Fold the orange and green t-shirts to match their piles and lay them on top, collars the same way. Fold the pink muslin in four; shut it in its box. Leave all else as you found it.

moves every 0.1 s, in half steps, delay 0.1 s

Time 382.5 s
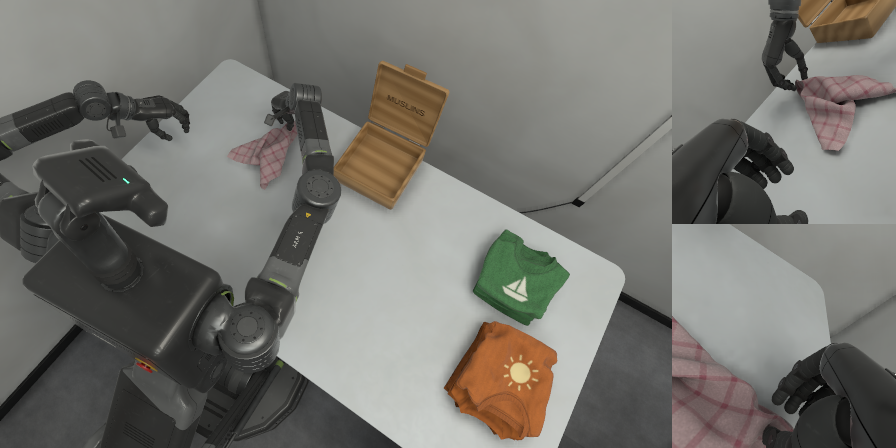C566 R465753446500600500439500579021t515529625i521565625m504565625r487566622l473568609e493697352 L393733424515599501414514451035t515478624i521428626m504428626r487427622l473426610e298687371

R500490498t500499500i500501500m500501500r500501500l500501500
R498482498t500497500i500503500m500503500r500503500l500503500
R501474496i500501500m500501500r500501500
R501468496t500498500i500502500m500502500r500502500l500503500
R501466496t500498500
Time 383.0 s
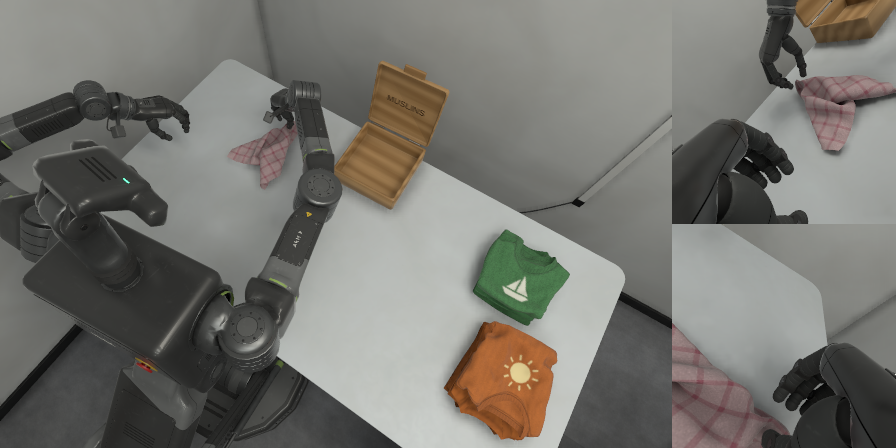C566 R465749446500600500439500579027t515526624i521568625m504568625r487569622l473571609e494695352 L393733424516599501414514451035t515478624i521428626m504428626r487427622l473426610e298687371

R501476496r500501500l500501500
hold
R500496498
hold
hold
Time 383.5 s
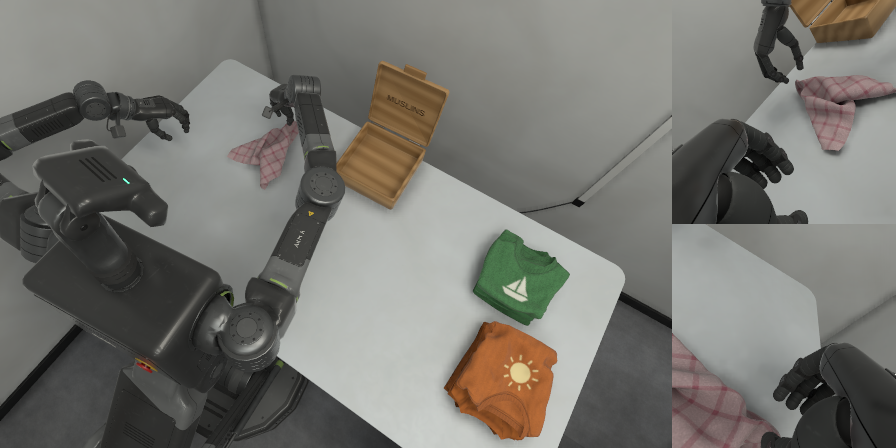C566 R465746446500600500439500579030t515524624i521569625m504569625r487570622l473572609e494694352 L393733424515599501414514451035t515478624i521428626m504428626r487427622l473426610e298687371

R501498496
Li500501500m500501500r500501500
R501490480500510502500 L513500499
R499482459500524502500 L526506502498498502500t500499500l500501500
R500480445497530503500 L536508504497496503500m500501500r500501500
R497480442497532503500e567476466 L540508505497494505500t500498500i500501500m500501500r500501500
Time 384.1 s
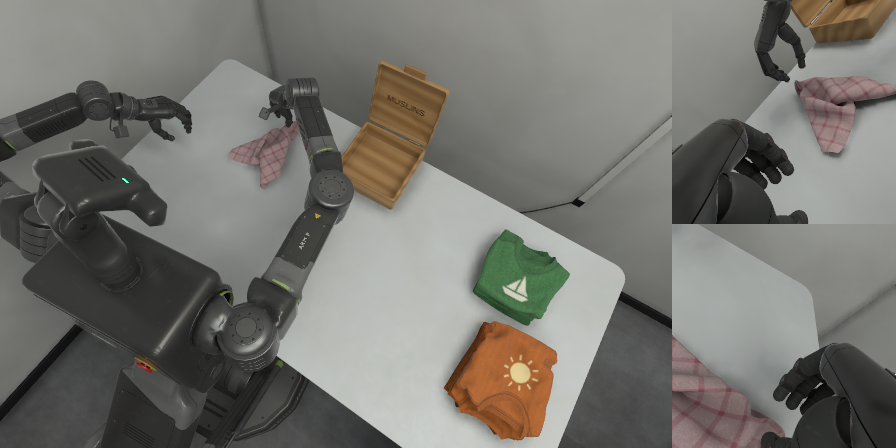C566 R465744441500600500448500585030t515524624i521569625m504569625r487570622l473572609e506693347 L396734424515599500414513450034t515478624i521429626m504429626r487428622l473427610e301691375

R494480443497532503500e554470469 L536508504497494503500t500499500r500501500
R493478441499532506500e548472470 L536508504497494503500t500499500i500502500m500501500r500501500l500501500
R494478443499530506500e541476472 L536508504497496503500i500501500r500501500
R496480444497532505500 L538508503497496503500
R490494444497532503500 L538514503497496503500
